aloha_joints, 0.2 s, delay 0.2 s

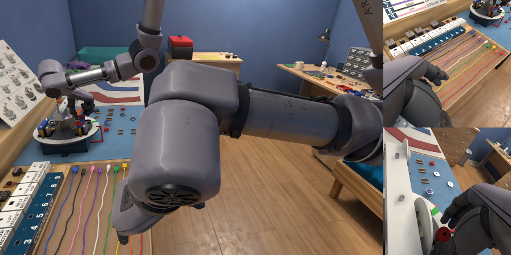R joints 1 18 77 -7 -103 141, 307 -500 144, 6 -5 -100, -81 -58 -2, 30, tips 14 24 124, 22 68 125, 5 69 125, -11 40 65, -27 37 59. L joints -34 26 138 51 -86 0, 180 211 269, -53 -26 -81, -77 55 32, 96, tips 15 12 123, 26 -105 124, 5 -106 125, -16 -106 122, -40 -102 103. Torso joints 772. Base. Camera 269 486 568, -38 -80 -46, -91 40 5
[-0.602, 0.448, 2.403, 0.894, -1.501, 0.000, 1.00, 0.015, 0.012, 0.123, 0.026, -0.105, 0.124, 0.005, -0.106, 0.125, -0.016, -0.106, 0.122, -0.040, -0.102, 0.103, 0.012, 0.315, 1.338, -0.126, -1.806, 2.463, 0.31, 0.014, 0.024, 0.124, 0.022, 0.068, 0.125, 0.005, 0.069, 0.125, -0.011, 0.040, 0.065, -0.027, 0.037, 0.059, 0.772, 0.000, 0.000, 0.000]

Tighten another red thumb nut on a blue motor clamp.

[-0.602, 0.446, 2.403, 0.894, -1.501, -0.001, 1.00, 0.015, 0.012, 0.123, 0.026, -0.105, 0.124, 0.005, -0.106, 0.125, -0.016, -0.106, 0.122, -0.040, -0.102, 0.103, -0.248, 0.289, 1.531, -0.436, -1.354, 1.916, 0.26, 0.015, 0.028, 0.124, 0.022, 0.066, 0.125, 0.005, 0.065, 0.125, -0.011, 0.040, 0.066, -0.027, 0.037, 0.059, 0.772, 0.000, 0.000, 0.000]
